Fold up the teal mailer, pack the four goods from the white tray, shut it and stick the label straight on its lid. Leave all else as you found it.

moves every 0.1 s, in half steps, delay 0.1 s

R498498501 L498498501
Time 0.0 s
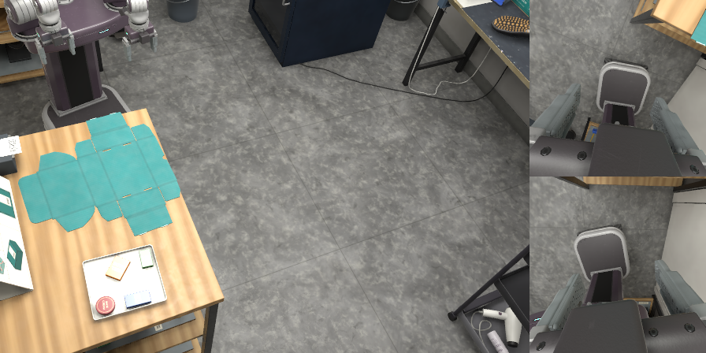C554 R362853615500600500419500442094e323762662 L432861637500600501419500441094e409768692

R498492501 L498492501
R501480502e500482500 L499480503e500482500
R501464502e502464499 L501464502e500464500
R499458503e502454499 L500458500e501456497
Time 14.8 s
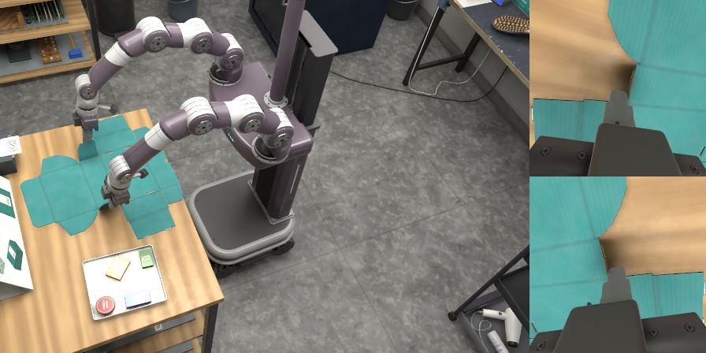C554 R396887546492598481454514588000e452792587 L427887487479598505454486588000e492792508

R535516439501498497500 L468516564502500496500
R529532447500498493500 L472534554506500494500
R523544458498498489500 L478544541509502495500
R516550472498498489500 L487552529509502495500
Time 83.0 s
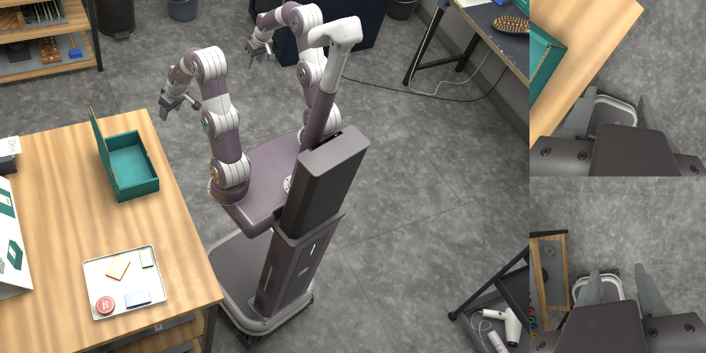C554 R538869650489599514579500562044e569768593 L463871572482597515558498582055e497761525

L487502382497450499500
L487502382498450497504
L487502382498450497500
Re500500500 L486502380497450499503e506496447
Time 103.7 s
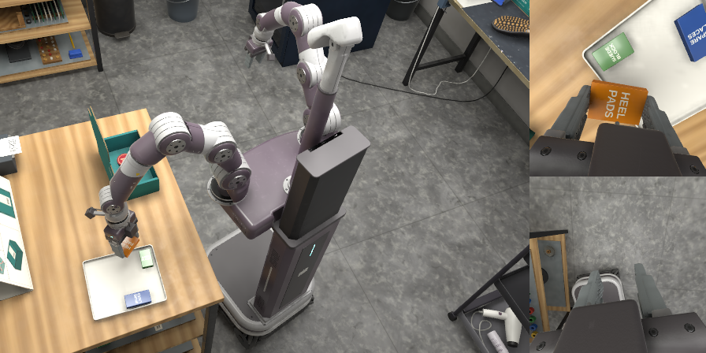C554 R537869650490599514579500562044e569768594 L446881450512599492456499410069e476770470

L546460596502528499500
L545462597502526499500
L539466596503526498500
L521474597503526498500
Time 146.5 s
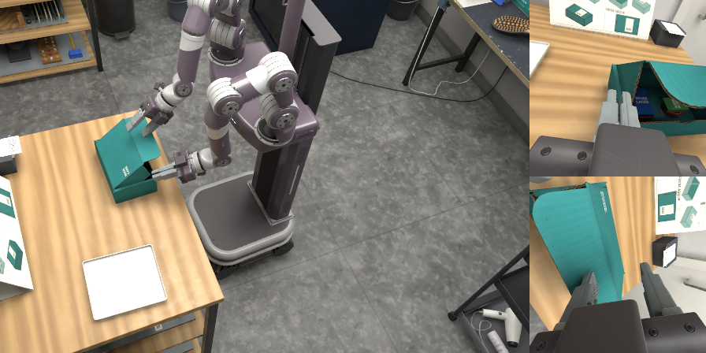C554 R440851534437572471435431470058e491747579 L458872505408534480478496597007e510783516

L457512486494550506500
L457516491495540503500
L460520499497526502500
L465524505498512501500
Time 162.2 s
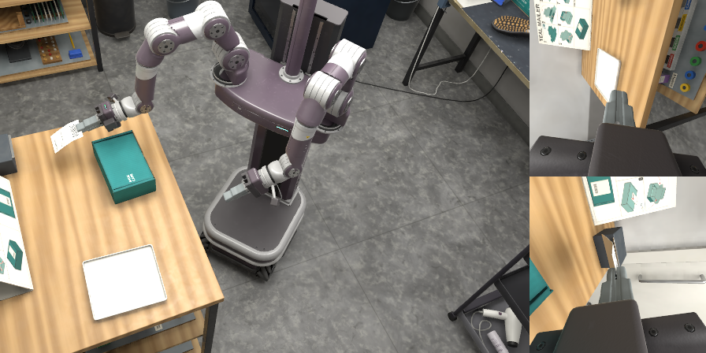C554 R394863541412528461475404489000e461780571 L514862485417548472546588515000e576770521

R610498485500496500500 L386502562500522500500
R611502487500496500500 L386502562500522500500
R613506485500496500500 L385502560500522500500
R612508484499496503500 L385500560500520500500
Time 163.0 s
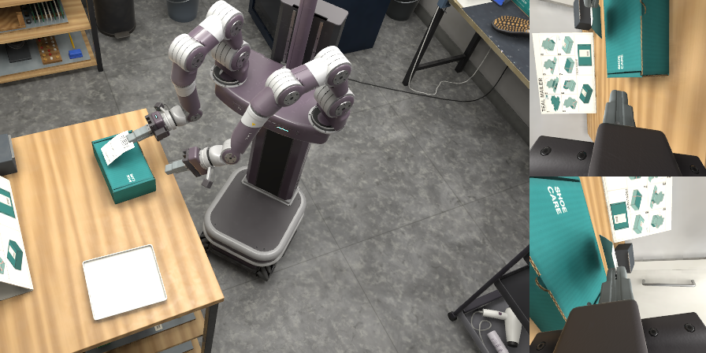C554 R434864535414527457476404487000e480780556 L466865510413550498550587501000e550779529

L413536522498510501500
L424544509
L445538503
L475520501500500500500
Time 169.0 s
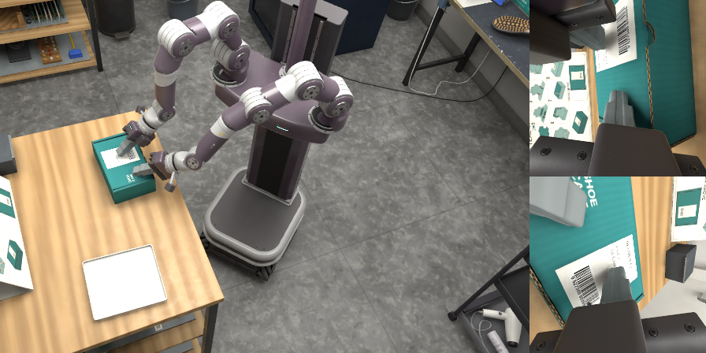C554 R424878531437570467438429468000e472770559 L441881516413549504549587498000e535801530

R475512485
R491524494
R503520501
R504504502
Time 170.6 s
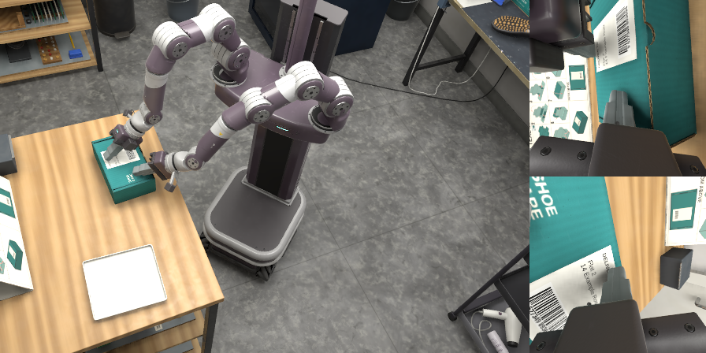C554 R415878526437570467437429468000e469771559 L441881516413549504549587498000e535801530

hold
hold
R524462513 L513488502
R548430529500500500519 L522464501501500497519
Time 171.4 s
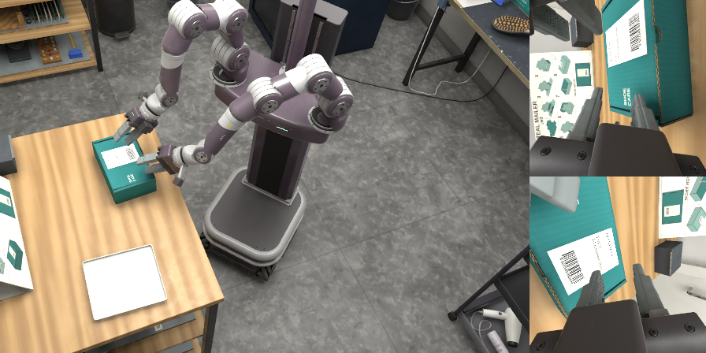C554 R432862537437571468437430467040e483754568 L451869515413550503550587498040e542786530

R590468567 L582444497
R588472564 L578448497
R557482540502500499500 L551466499
R522494517
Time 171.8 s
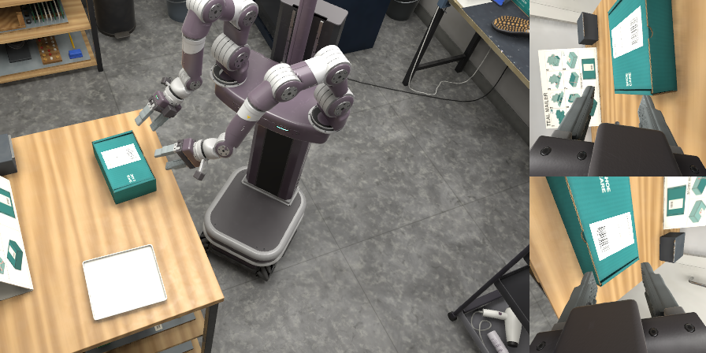C554 R447857548438571467437430467060e492748575 L465859515413550503550587498060e551775530

hold
hold
R502498499
hold
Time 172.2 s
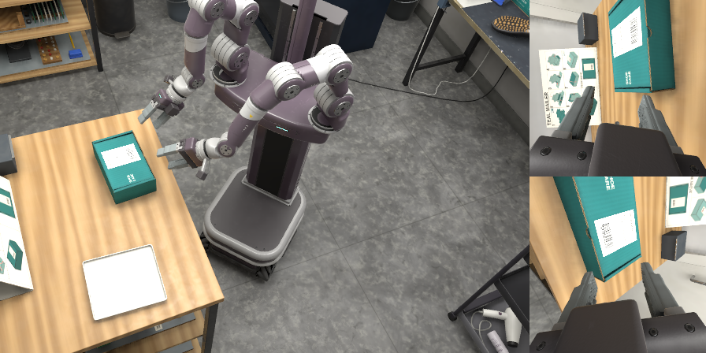C554 R447857549438572468436431467060e493747576 L465859514413550504550587498060e552774531

L505496501
L504496500
L504496500
hold
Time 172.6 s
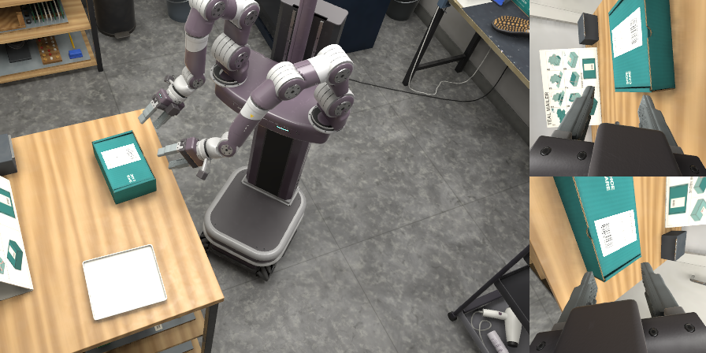C554 R448857549438572468436431467060e493747576 L466859514413550504550587498060e552773530

hold
hold
hold
hold
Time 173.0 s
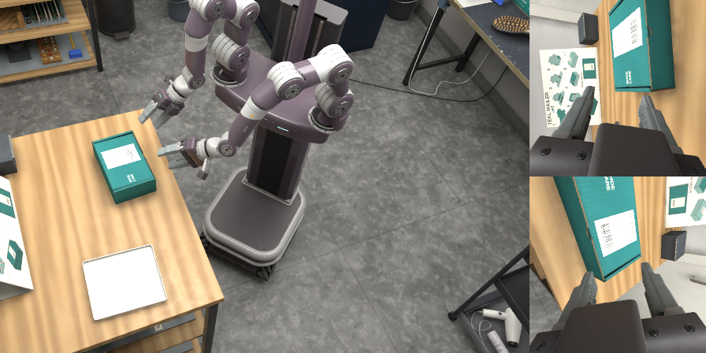C554 R448857549438572468436431467060e493747576 L466859514413550504550587498060e553773530

hold
hold
hold
hold
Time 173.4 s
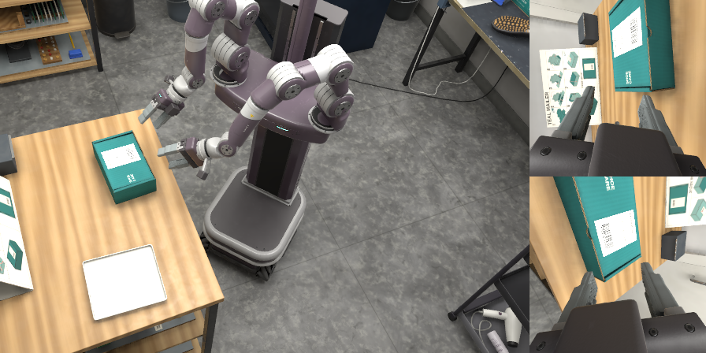C554 R448857549438572468436431467060e493747576 L466859514413550504550587498060e553773530

done
